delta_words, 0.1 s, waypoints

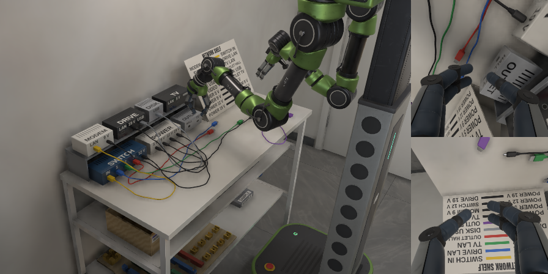R 297 794 1916, -36 90 26, -58 0 -82, 25, tips 0 -21 146, 12 20 146, -12 21 147. L -4 878 1682, 6 99 9, -97 4 24, 22, tips 0 20 146, 12 -19 147, -12 -19 147. Base. Camera 1764, 2 51 86, 100 -3 0

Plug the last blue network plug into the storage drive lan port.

R right 0 tipaway 0 open 1t500500500i500501500m500500500 L right 66 down 41 away 54 tipaway 1 cw 16 tipleft 2 open 1t500499500i500501500m500500500 B500500500
